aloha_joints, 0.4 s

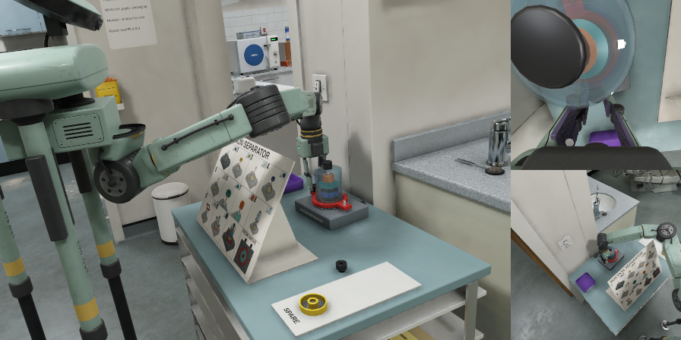R joints 26 110 -101 92 -70 79 -30, 742 184 84, 0 0 -100, -100 -5 0, 23. Torso joints 607. Base. Camera 382 -971 547, 14 94 -32, 97 -19 -12
[0.449, 1.927, -1.757, 1.606, -1.216, 1.384, -0.532, 0.19, 0.607, 0.000, 0.000, 0.000]

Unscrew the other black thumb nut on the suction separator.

[0.461, 1.835, -1.663, 1.602, -1.310, 1.472, -1.467, 0.14, 0.607, 0.000, 0.000, 0.000]
